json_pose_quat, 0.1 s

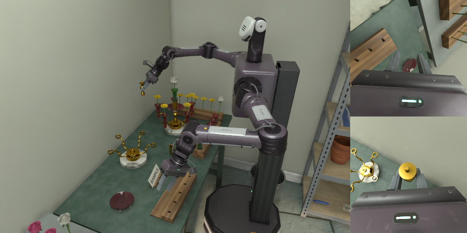R 709 -133 323, 61 28 -74, 42 -91 0, 31. L 382 546 194, 38 37 -85, 60 60 53, 42. Base. Camera 143 1267 984, 21 -84 -51, -97 -23 -3
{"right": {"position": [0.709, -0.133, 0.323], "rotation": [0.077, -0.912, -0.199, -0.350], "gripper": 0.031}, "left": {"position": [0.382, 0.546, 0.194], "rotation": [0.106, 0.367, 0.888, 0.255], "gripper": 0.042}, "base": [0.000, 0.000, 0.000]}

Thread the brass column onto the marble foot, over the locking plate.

{"right": {"position": [0.690, -0.088, 0.329], "rotation": [0.061, -0.920, -0.159, -0.353], "gripper": 0.024}, "left": {"position": [0.382, 0.547, 0.194]}}
